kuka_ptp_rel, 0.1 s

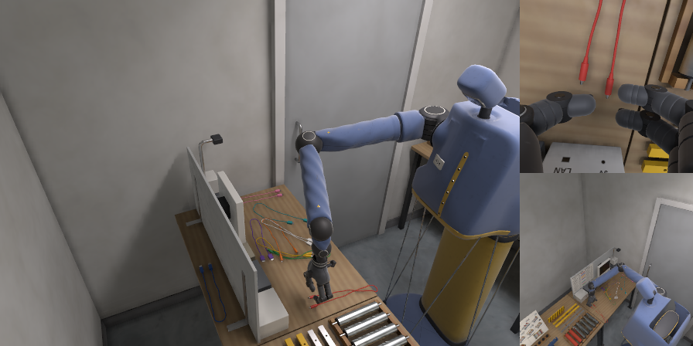R joints 86 12 -107 92 -70 -7 68, 736 96 74, 5 3 -100, -21 98 2, 22, tips 0 -23 159, 15 22 160, -15 22 160. Torso joints 808. Base. Camera 1190 1035 1389, -20 -80 -56, -97 26 -3

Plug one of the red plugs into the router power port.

PTP_REL {A1 -0.04, A2 -0.25, A3 0.03, A4 -0.20, A5 -0.11, A6 0.04, A7 0.14}
GRIP(22.1)
